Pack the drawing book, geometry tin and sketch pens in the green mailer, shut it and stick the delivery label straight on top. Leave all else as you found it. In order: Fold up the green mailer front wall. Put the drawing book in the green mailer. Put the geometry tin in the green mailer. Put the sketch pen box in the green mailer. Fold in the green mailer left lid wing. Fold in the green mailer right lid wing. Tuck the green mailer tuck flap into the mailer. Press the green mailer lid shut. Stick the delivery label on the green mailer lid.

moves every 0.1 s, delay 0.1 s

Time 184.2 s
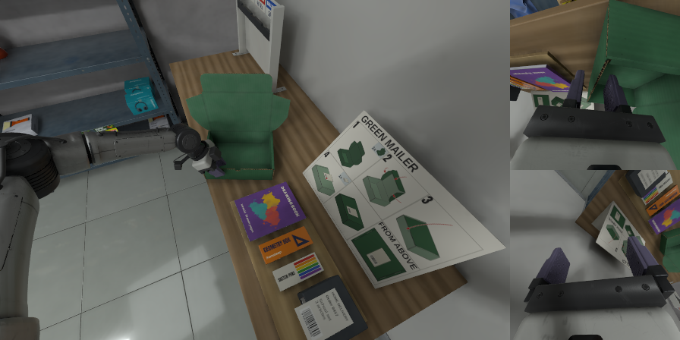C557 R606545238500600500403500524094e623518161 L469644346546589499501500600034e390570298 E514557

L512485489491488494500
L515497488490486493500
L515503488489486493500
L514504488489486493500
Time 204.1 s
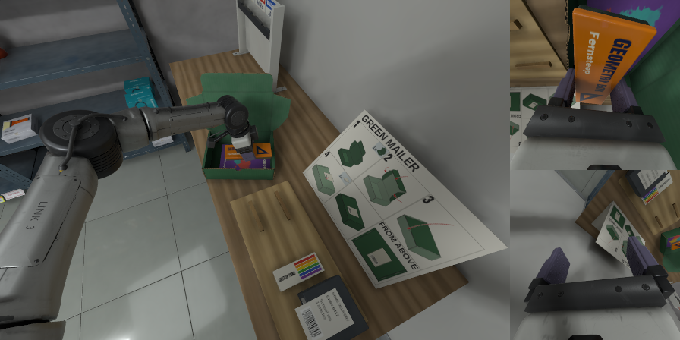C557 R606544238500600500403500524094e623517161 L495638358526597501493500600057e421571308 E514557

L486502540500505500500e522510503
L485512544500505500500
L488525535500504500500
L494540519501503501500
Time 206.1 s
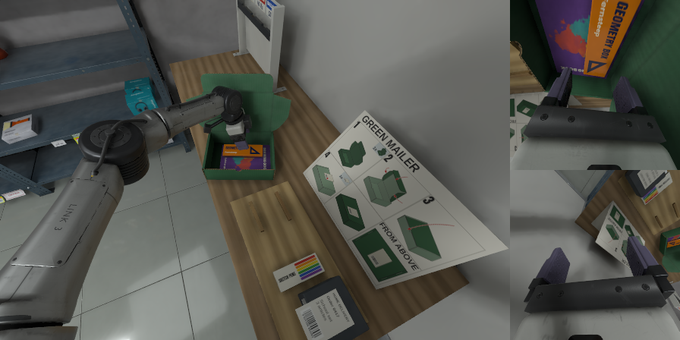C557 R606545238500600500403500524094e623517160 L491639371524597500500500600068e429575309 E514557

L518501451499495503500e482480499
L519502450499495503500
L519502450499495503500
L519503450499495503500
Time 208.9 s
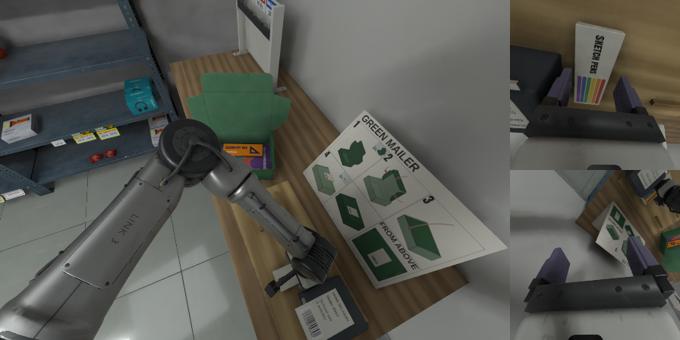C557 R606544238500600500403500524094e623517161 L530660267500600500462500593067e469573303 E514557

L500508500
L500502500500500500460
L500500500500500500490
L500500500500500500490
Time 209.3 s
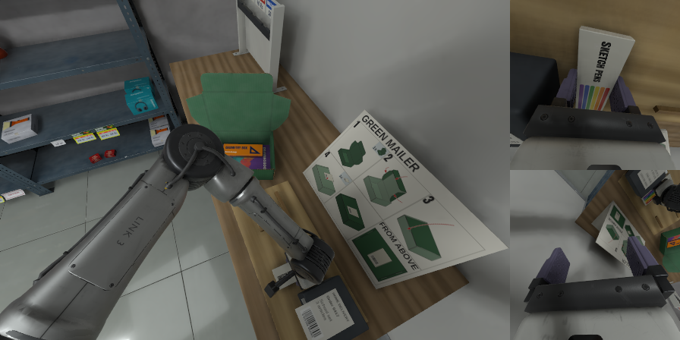C557 R606544238500600500403500524094e623517161 L530662267500600499462500593052e470574303 E514557

L500500500500500500490
L500500500500500500490
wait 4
L500478500
L500456501
L499447505
L495452511500501500500e483464504
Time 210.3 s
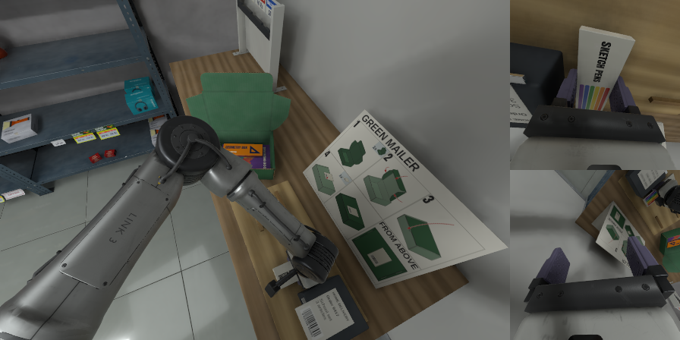C557 R606544238500600500403500524094e623517161 L530650268500600500462500593052e466564304 E514557

L488468524500503500500
L481484539500505500500
L477495546500506500500
L477499548500506500500
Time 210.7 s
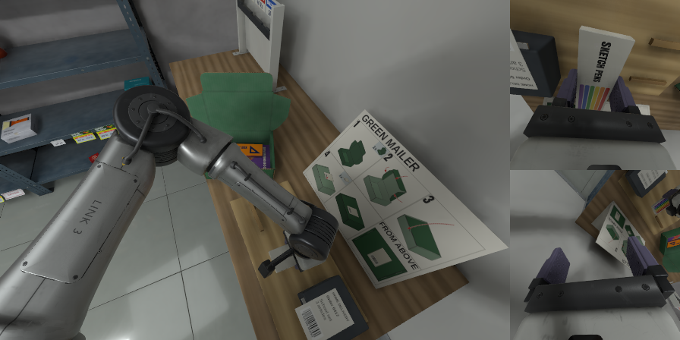C557 R606544238500600500403500524094e623517161 L524638280500600500468500595052e453557307 E514557

L477501548500506501500
L477501548500506501500e471498503
L477501547501506500500
L477500548501506500500
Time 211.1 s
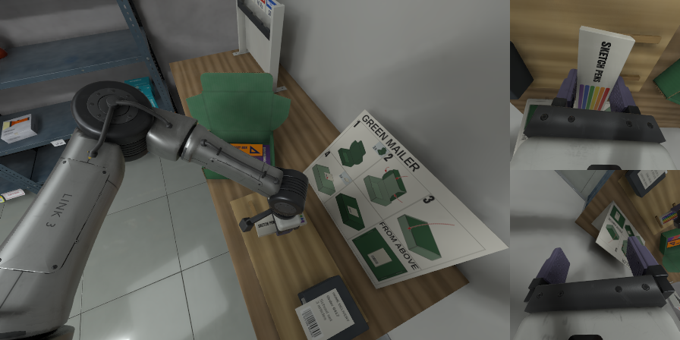C557 R606544238500600500403500524094e623517161 L514638300500600499476501597052e439557309 E514557

L476501547500506500500
L477500547500506500500
L477500548500506500500
L478500548500506500500e487505500
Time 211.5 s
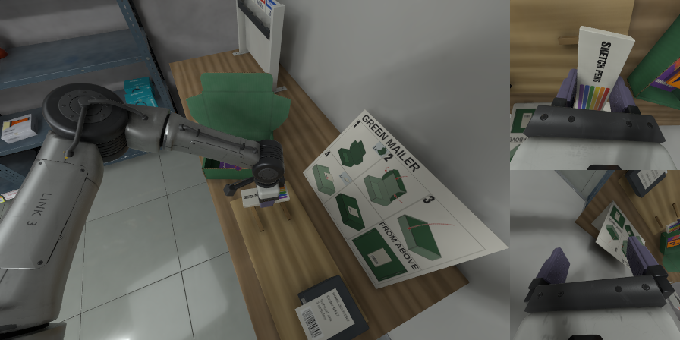C557 R606544238500600500403500524094e623517161 L504639320500600499485501599052e429560309 E514557

L477501547501506500500e490504500
L479500544501506500500e492506500
L486500527e495505500
L495500510e499501500
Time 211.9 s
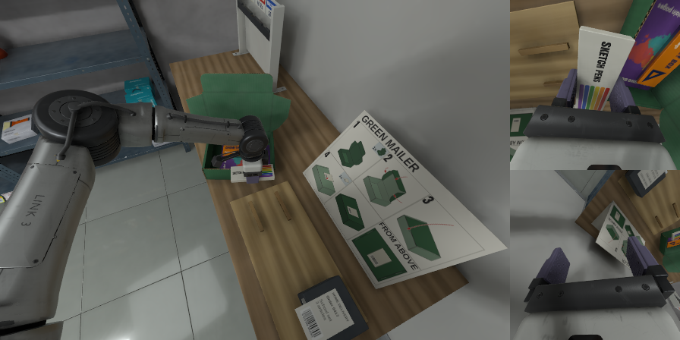C557 R606545238500600500403500524094e623517161 L495639340500600499494501600052e425563309 E514557

hold
hold
hold
hold
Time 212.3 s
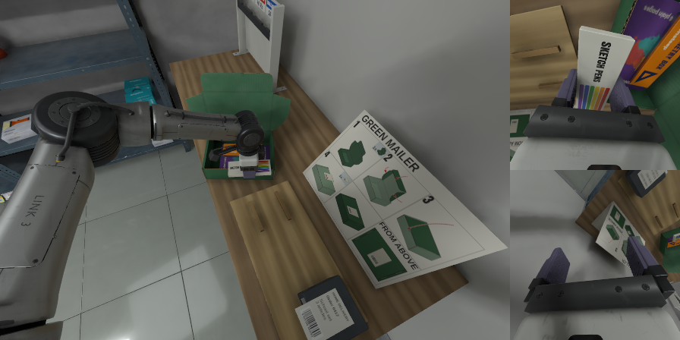C557 R606544238500600500403500524094e623517161 L494639340500600500494500600052e426562309 E514557

L491499520500502500500
L481501540500504500500
L478511545500503500500
L482524535501503500500
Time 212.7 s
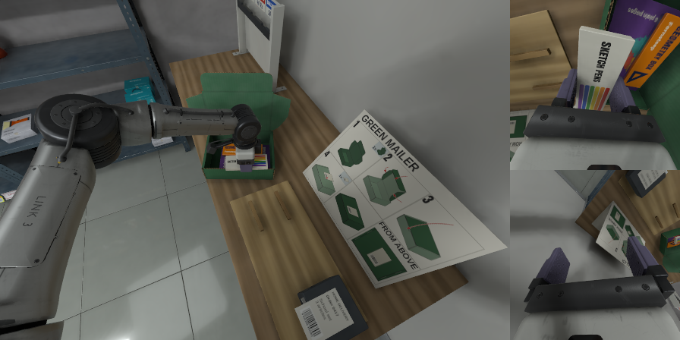C557 R606544238500600500403500524094e623517161 L489640351500600499497501600052e426566309 E514557

L491541518e512525501
L498549506
L500541500
L500527499500500500510
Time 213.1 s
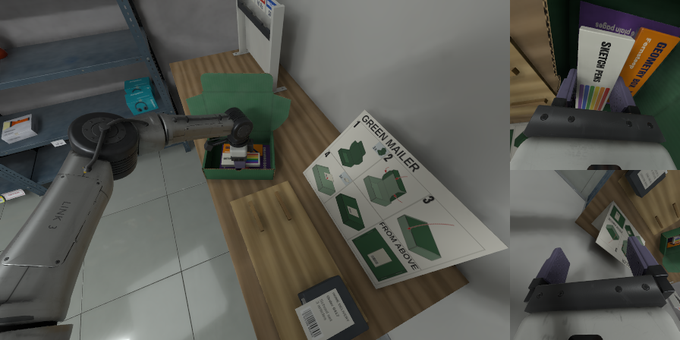C557 R606544238500600500403500524094e623517161 L485657358500600500499500600052e430578309 E514557

L500513500500500500508
hold
hold
hold
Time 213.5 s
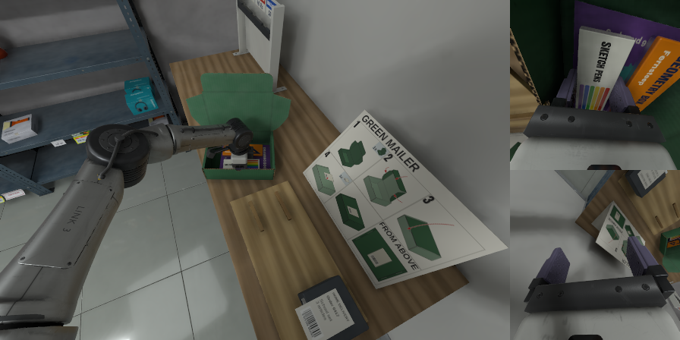C557 R606544238500600500403500524094e623517161 L486662358500600500499500600058e431580309 E514557

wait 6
L499500500
hold
hold
hold
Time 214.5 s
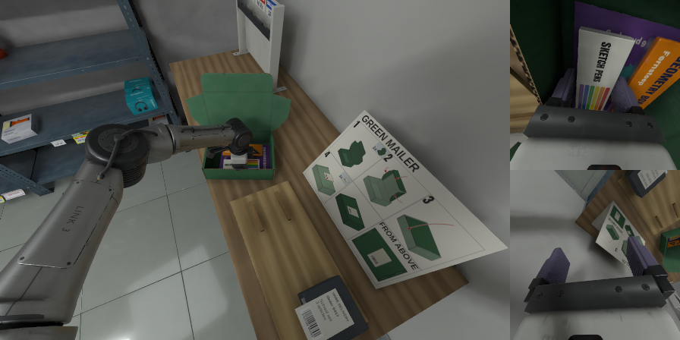C557 R606544238500600500403500524094e623517161 L485662358500600500499500600060e431580309 E514557

L500479500
L500457500e490471502
L500446501
L500450501
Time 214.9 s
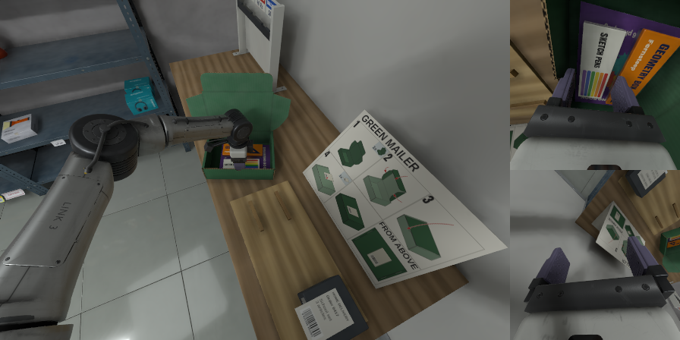C557 R606545238500600500403500524094e623517160 L485647358500600500499500600060e427571309 E514557

L500469500
L500489499
hold
hold
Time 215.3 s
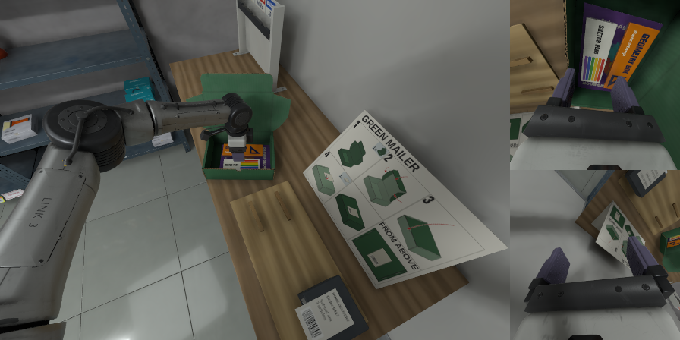C557 R606544238500600500403500524094e623517161 L485639358500600500499500600060e426566309 E514557

B500500501
B499501511
B498502528
B497504545
L498500501 B497505556
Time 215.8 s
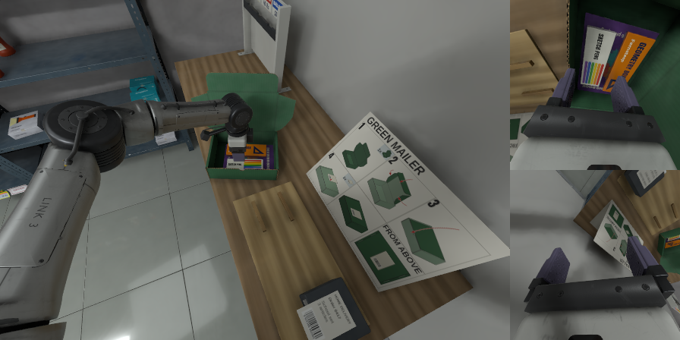C557 R606544238500600500403500524094e623517163 L486639358500600500499500600060e423566308 E514557

B497505559
B498504553
B498503540
B499501522
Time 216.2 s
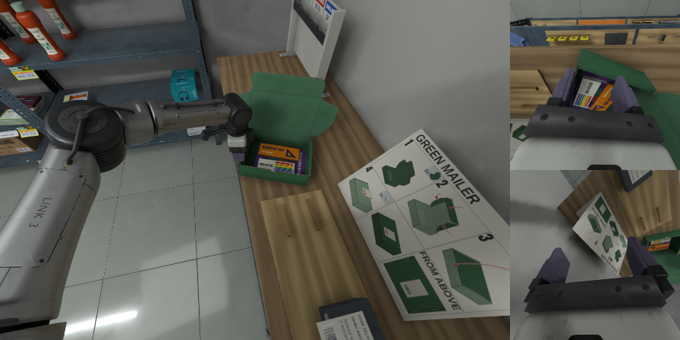C557 R606545238500600500403500524094e623517162 L485639358500600500499500600060e424567308 E514557

hold
hold
hold
hold
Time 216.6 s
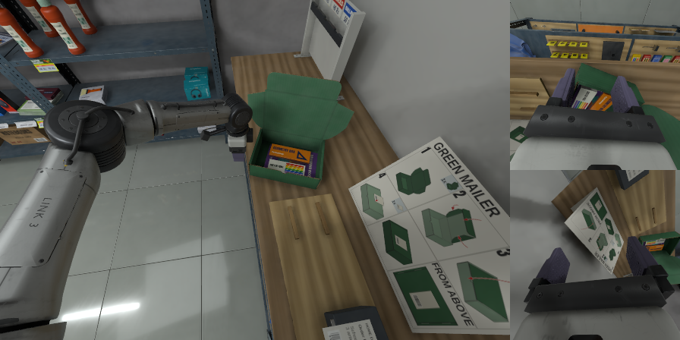C557 R606544238500600500403500524094e623517161 L486639358500600500499500600060e426567309 E514557

hold
hold
hold
hold
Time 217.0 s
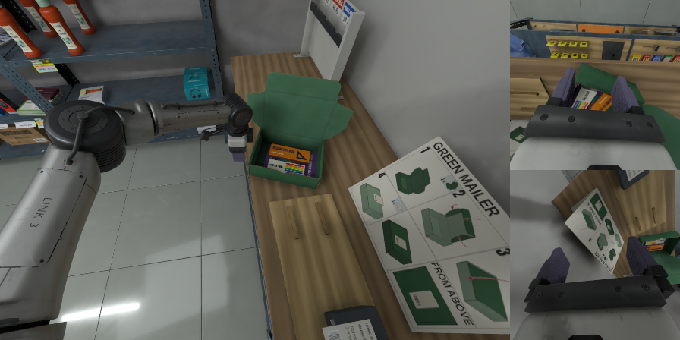C557 R606544238500600500403500524094e623517161 L485639358500600500499500600060e426567309 E514557

R500501500501501502500
R500503501502502504500
R500505502503502506500e503507496
R499506502504503509500e503509494
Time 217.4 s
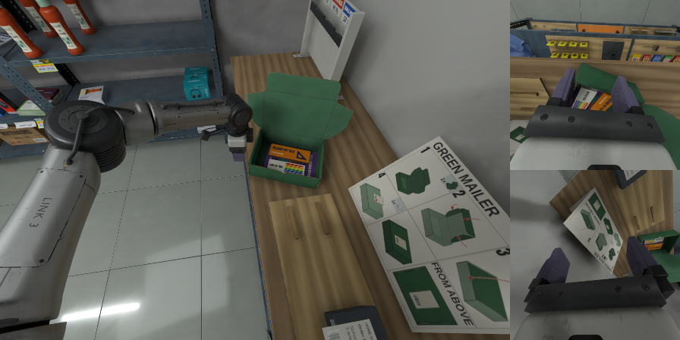C557 R606545239496600502403496525094e624519160 L485639358500600500499500600060e426567309 E514557

R498507503506505512500e506514493
R497508505507506515500e509519493
R497508507507506517500e510522493
R496509510508507520500e511526495
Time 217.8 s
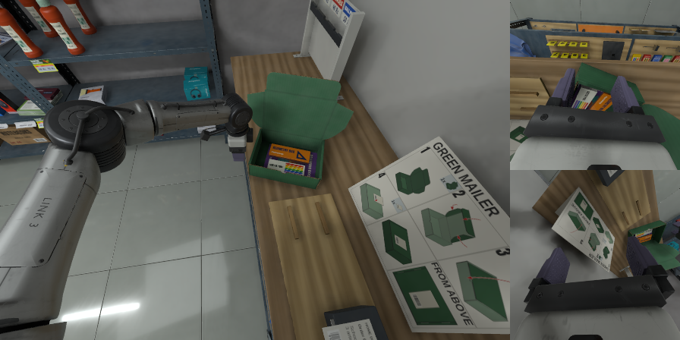C557 R605549240477597512408475531094e628527157 L485639358500600500499500600060e426567309 E514557

R494508512509508522500e511528495
R493506514509508524500e512531497
R492504517508508527500e513533501
R490502521507508529500e513534504
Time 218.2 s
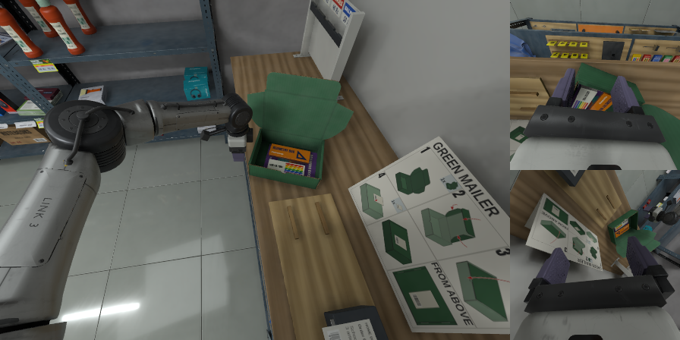C557 R603551246449582527426442535094e633540156 L485639358500600500499500600060e426567309 E514557

R489500524506508530500e513535509
R489498527505508532500e513537513
R488495530503508533500e512535517
R487492533501507533500e512534523
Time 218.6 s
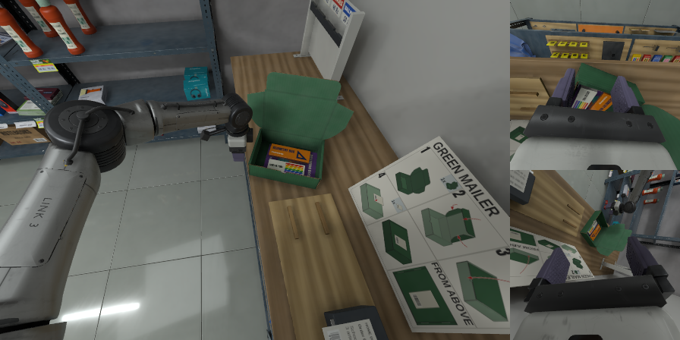C557 R598551257422548540465414536094e638555161 L485639358500600500499500600060e426567309 E514557

R486491536499506533500e512531528
R485490539496505532500
R483490541493505532500
R480491543490504530500
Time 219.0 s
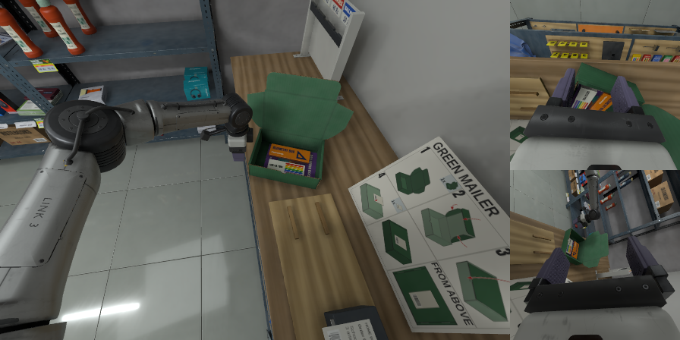C557 R592547272412510547512410541094e642567175 L485639358500600500499500600060e426567309 E514557

R477492544487503528500
R475494545485502525500
R473496545483502522500e499500544
R470499544482502519500e499475538
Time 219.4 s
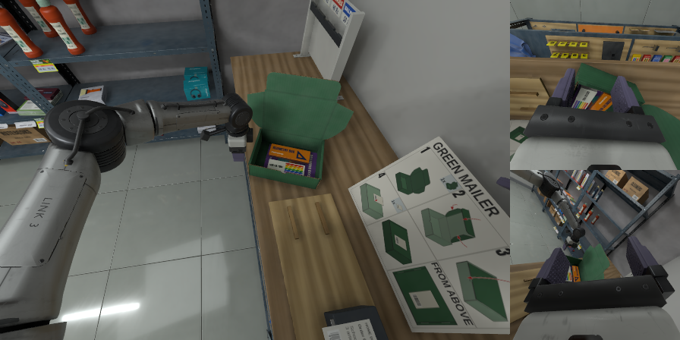C557 R581544291415485550546432557094e643576195 L485639358500600500499500600060e426567309 E514557

R467502545479504517500
R465508545477504514500
R466511540478504510500
R470513534479506506500e490459530 Le500500501
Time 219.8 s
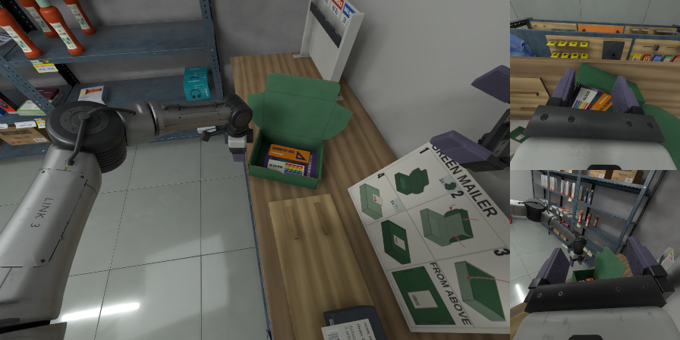C557 R567546309421483559560463571094e640569212 L485640358500600500499500600060e426567309 E514557

R473515530480507503500e488452527
R478518529479509501500e487457524
R481519525481509499500
R486518520483509498500
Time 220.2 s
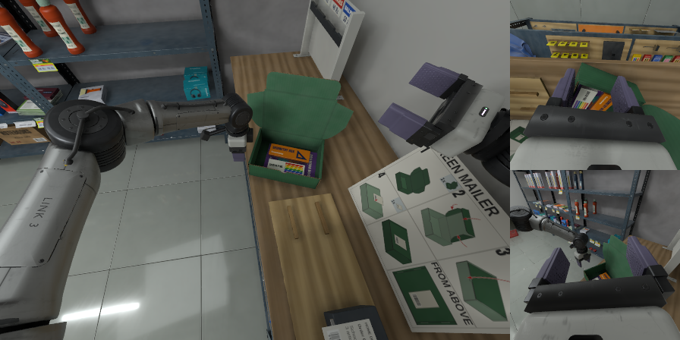C557 R556552322428499569569487571094e634551223 L486639358500600500499500600060e426566309 E514557

R491517517485510497500
R495516514487510496500
R498515512489510496500
R501512510491509496500
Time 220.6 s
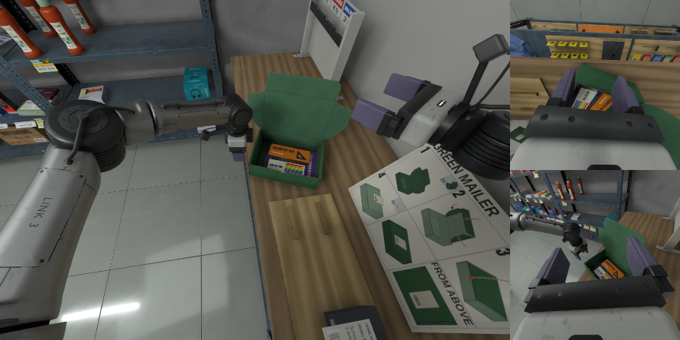C557 R553559329439517577578498562094e629540229 L485639358500600500499500600060e426566309 E514557

R503510507492508496500
R504507505494507496500
R504506504496505497500
R503504503497504498500
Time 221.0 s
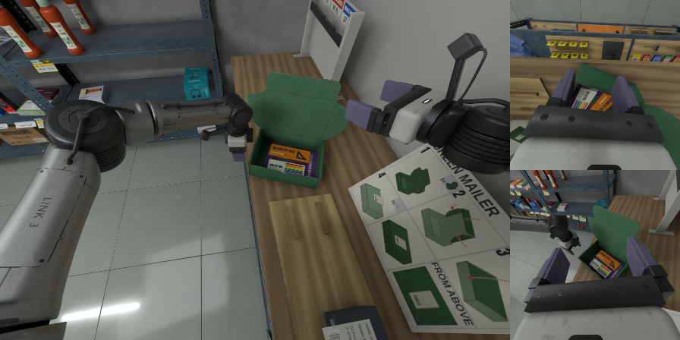C557 R554563332449528581585500553094e625532230 L485639358500600500499500600060e426566309 E514557

R501502502
R501501501499501500500
hold
hold
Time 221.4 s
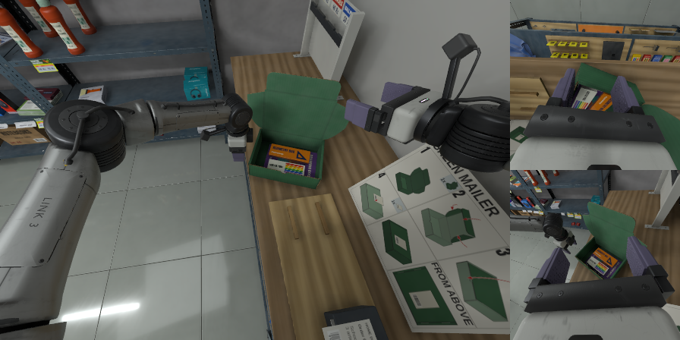C557 R555564333452531582586500551094e624531231 L485639358500600500499500600060e426566309 E514557

hold
E491501
E467505
E435510
E408514
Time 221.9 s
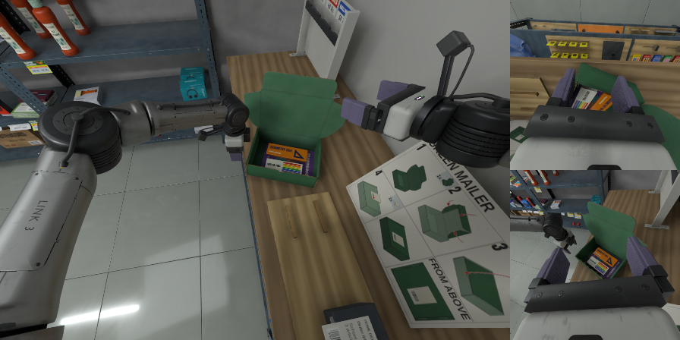C558 R547564337446531578582500557094e623531240 L477639357500600500492500600060e421566304 E510558

E397516
E409514
E439510
hold
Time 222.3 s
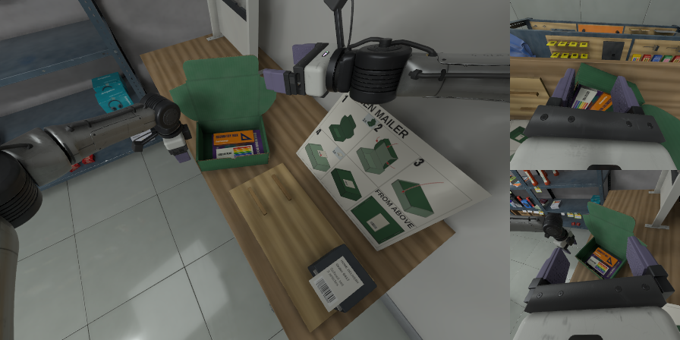C561 R502563348420531551554500584094e610530289 L429638339500600500454500589060e398565268 E487561

hold
hold
hold
hold
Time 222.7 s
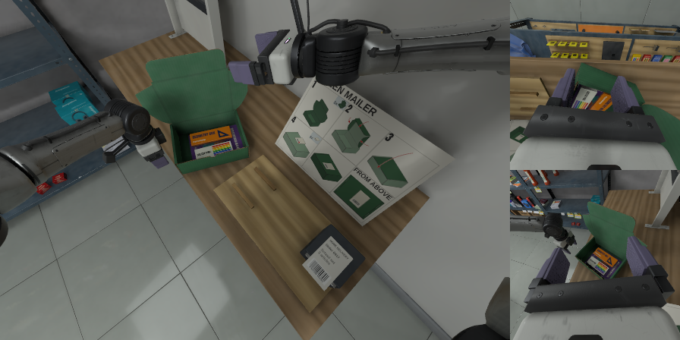C562 R494563348416531545547500588094e606529297 L422638334500600500448500585060e396565261 E483562

hold
R500515513500500500468 L498494503503506503503
R500530527 L496487507506513507500
R499538534 L494483509508515509500
R499537533 L494484508508515509500
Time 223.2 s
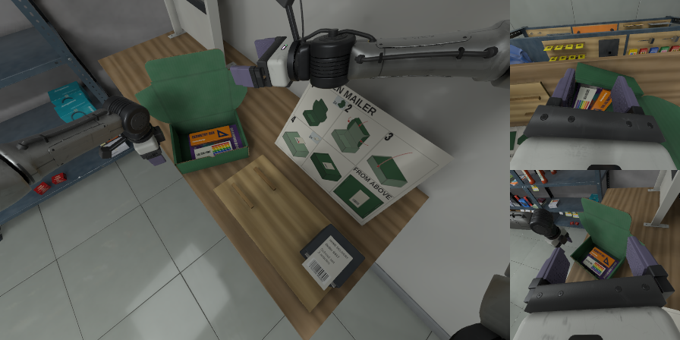C562 R494573358416531545547500588091e603538302 L420633336492599508461490592060e396561261 E483562

R500537532 L494484507508515508500
R500537533500499500500 L495484507508515508500
R500537534 L495484509508515508500
R500536533 L496484509508515508500
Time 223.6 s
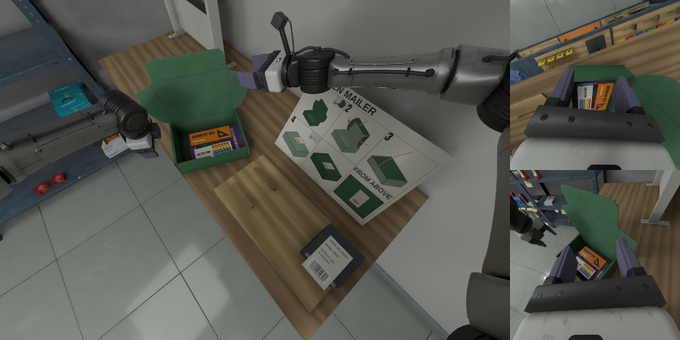C562 R493589372416531544546500589062e597550308 L418626340484596522485475596063e394556259 E483562

R500537533 L496483509508515509500e497487495
R500537532e477527510 L496484508508515509500e497486495
R500537533 L495484508508515508500
R500534531501500500500 L495483508507515508500
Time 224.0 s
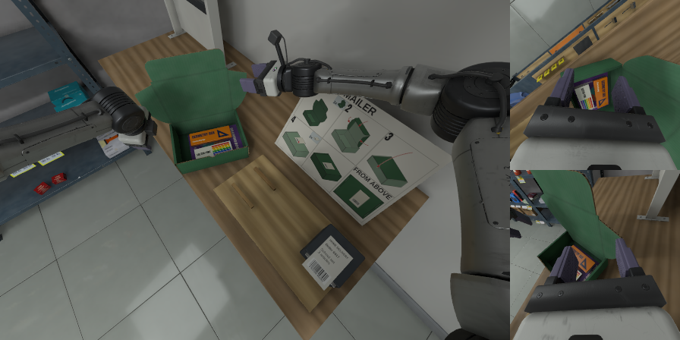C562 R493605386416531544546500589062e587562312 L416619343479590538510464593063e392551256 E483562

R500522519 L496483508507516509500
L497484508508516508500
L497484508508515508500
L496484508508515508500
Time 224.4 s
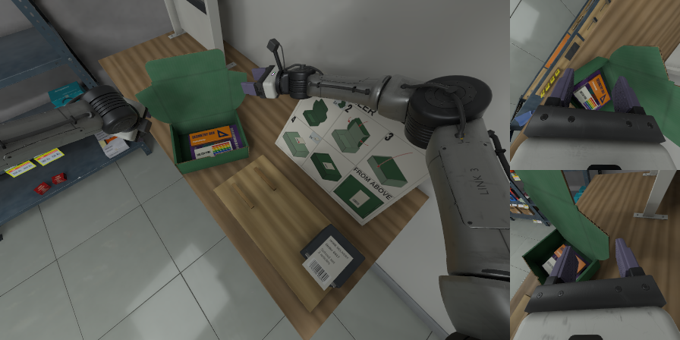C562 R493610391415531544546500589062e583567313 L414612347478582552536457583063e390548254 E483562

L497484508508515508500
L497485508508515508500
R500500500 L497488508508515508500e495496494
L497492508508515508500e495497494
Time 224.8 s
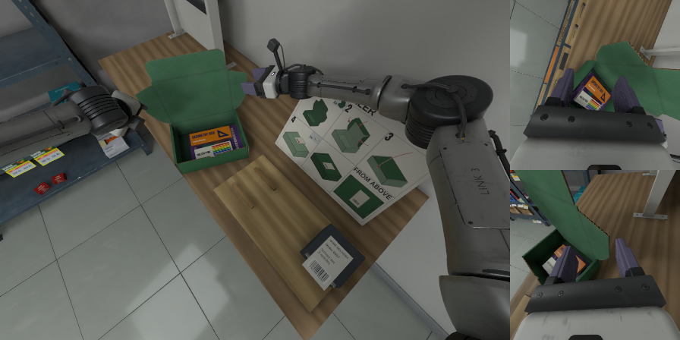C562 R493610391416531544546500589062e583567313 L413606350482573566558454567063e387546250 E483562

L497496508508515508500
L497499508508515509500
L497502507508515509500
L498503507508515508500
